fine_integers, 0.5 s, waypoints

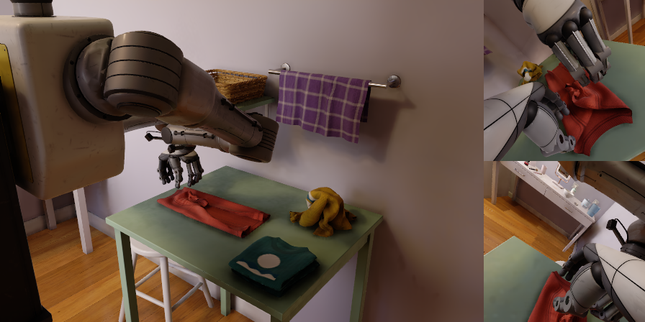R 527 242 99, 0 0 -100, 5 100 0, 40, tips 14 22 134, 25 78 136, 7 79 135, -11 79 131. L 635 291 55, 0 0 -100, 0 100 0, 40, tips 14 -23 134, 25 -78 135, 7 -79 135, -11 -79 131. Base. Camera -283 -734 662, 72 59 -36, 64 -77 0
52695,24187,9899,-816,-31362,28,4000,1395,2242,13407,2481,7847,13552,652,7877,13550,-1121,7909,13146,63502,29101,5504,-75,31385,-30,3952,1400,-2277,13409,2465,-7848,13515,652,-7851,13508,-1128,-7947,13101,0,0,0

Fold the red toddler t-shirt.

52986,28454,3576,103,-31354,28,4011,1425,2244,13410,2496,7907,13552,692,7890,13545,-1118,7907,13143,63622,28958,3272,-84,31387,-19,3932,1411,-2246,13401,2439,-7873,13503,660,-7923,13549,-1140,-7915,13140,27,-1,0
